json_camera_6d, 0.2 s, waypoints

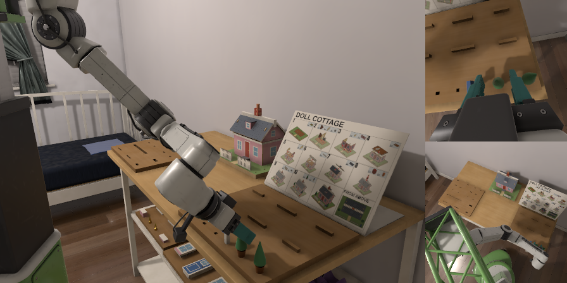R 67 213 765, 60 58 55, 53 23 -82, 52. Base. Camera 1314, -3 -96 -29
{"arm": {"position": [0.067, 0.213, 0.765], "rotation": [0.598, -0.784, 0.167, 0.529, 0.229, -0.818], "gripper": 0.052}, "base": [0.000, 0.000, 0.000]}

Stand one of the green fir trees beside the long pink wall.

{"arm": {"position": [0.068, 0.230, 0.770], "rotation": [0.598, -0.784, 0.167, 0.528, 0.229, -0.818], "gripper": 0.052}, "base": [0.000, 0.000, 0.001]}
